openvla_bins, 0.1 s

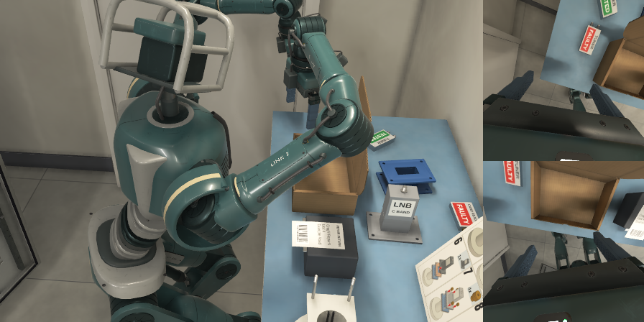R 144 -124 1257, -1 77 64, 33 61 -72, 110. L 161 -254 1470, 19 75 63, 2 64 -77, 110. Base. Camera 935, 1 -77 -64

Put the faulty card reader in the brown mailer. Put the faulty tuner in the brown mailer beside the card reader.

128 128 128 128 128 128 255 128 128 128 128 128 128 255 132 130 130
